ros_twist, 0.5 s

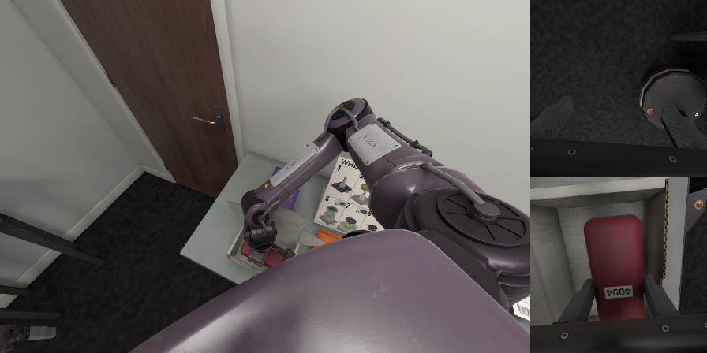R 283 -123 935, -1 0 -100, -59 81 0, 57. L 353 478 1046, 0 0 -100, 0 -100 0, 110. Base. Head -30 54. Camera 118 -35 1646, 51 -30 -81, -50 -87 0

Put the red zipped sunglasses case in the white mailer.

right_twist: {linear: {x: 0.003, y: -0.006, z: -0.099}, angular: {x: 0.00, y: -0.02, z: 0.00}}
right_gripper: {position: 0.067}
left_twist: {linear: {x: 0.000, y: 0.000, z: 0.000}, angular: {x: 0.00, y: 0.00, z: 0.00}}
left_gripper: {position: 0.110}
cmd_vel: {linear: {x: 0.000, y: 0.000}, angular: {z: 0.000}}
head: {pan: 0.00, tilt: 0.00}
